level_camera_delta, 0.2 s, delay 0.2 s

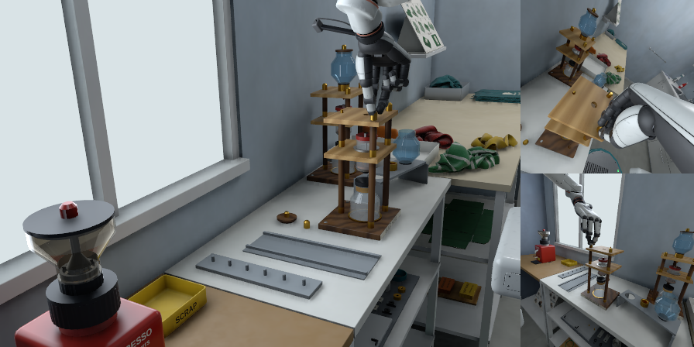R 276 239 1233, 0 100 0, 60 0 80, 0, tips 21 56 177, 34 75 178, 9 79 178, -14 57 94, -30 55 84. Base. Camera 593, -1 31 95, 100 5 0

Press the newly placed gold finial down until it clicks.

R500510499t503530488i497487495m499485492r500500493l501501493
